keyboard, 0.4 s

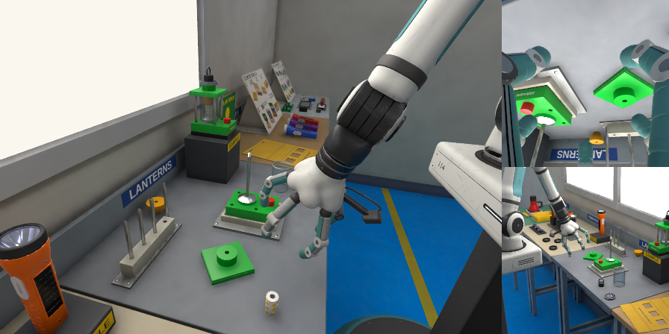R 94 318 433, -29 92 26, -96 -27 -11, 109, tips 0 -65 147, 62 -20 147, 36 49 146, -36 50 147, -61 -20 147. Camera 428, 2 43 90, 100 -5 0

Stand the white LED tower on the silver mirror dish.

> a26 f4 s82 q10
